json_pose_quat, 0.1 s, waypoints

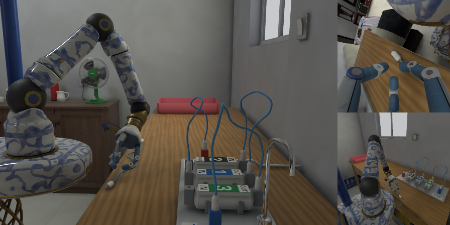R 326 36 56, -16 -81 -57, 12 55 -82, 23, tips 0 -19 147, 17 10 146, -17 10 147. Base. Camera 548 -875 384, -7 98 -17, 100 7 -1
{"arm": {"position": [0.326, 0.036, 0.056], "rotation": [0.043, -0.091, -0.881, 0.463], "gripper": 0.023, "thumb": [0.000, -0.019, 0.147], "index": [0.017, 0.010, 0.146], "middle": [-0.017, 0.010, 0.147]}, "base": [0.000, 0.000, 0.000]}

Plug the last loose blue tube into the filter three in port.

{"arm": {"position": [0.314, -0.003, 0.036], "rotation": [0.043, -0.092, -0.882, 0.460], "gripper": 0.024, "thumb": [0.000, -0.020, 0.147], "index": [0.017, 0.010, 0.147], "middle": [-0.018, 0.010, 0.147]}}
